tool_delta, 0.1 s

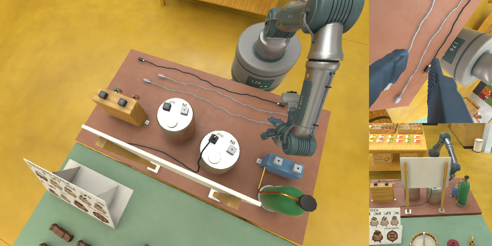R 322 808 286, 4 79 61, 1 -61 79, 38. Base. Camera 980, -8 94 33, 100 9 0

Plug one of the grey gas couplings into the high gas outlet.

R481492514504480502500 B500500500
